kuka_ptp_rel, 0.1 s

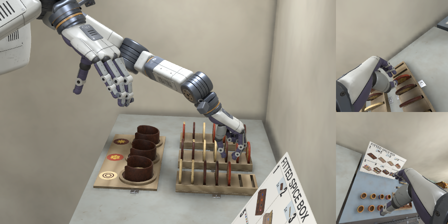R joints 74 46 -53 108 -124 95 -132, 588 -216 1216, 0 0 -100, 100 0 0, 96, tips 15 -12 123, 21 106 124, 4 106 125, -13 107 122, -28 104 102. L joints 50 32 -55 68 25 -64 57, 699 282 911, 0 0 -100, -93 -38 0, 15, tips 15 -32 124, 24 -62 126, 6 -62 125, -10 -41 66, -22 -39 60. Torso joints 819. Base. Camera 1105 -1005 1511, -40 85 -33, 90 44 2

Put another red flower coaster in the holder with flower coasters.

R: PTP_REL {A1 -0.06, A2 0.03, A3 0.00, A4 -0.18, A5 0.01, A6 -0.14, A7 -0.14}
L: PTP_REL {A1 -0.28, A2 -0.86, A3 -0.12, A4 -1.75, A5 -0.52, A6 1.25, A7 -0.02}
L: GRIP(15.5)
